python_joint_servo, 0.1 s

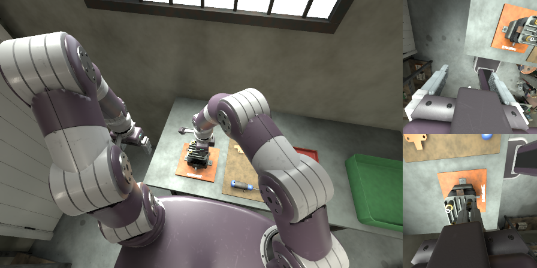R joints -40 43 26 81 0 30 124, 397 89 978, 0 0 -100, -99 -10 0, 9. L joints 31 7 27 123 0 23 -31, 298 332 1089, 0 0 -100, 0 -100 0, 94. Torso joints 856. Base. Camera 10 17 1719, 54 11 -84, 21 -98 0
right.servo_j([-0.691, 0.752, 0.458, 1.406, -0.006, 0.525, 2.165])
right.gripper.move(0.009)
left.servo_j([0.540, 0.129, 0.469, 2.141, 0.000, 0.403, -0.540])
left.gripper.move(0.094)
torso.move(0.856)
base.move(0.000, 0.000, 0.000)

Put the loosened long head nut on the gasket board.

right.servo_j([-0.690, 0.750, 0.460, 1.406, -0.007, 0.524, 1.678])
right.gripper.move(0.000)
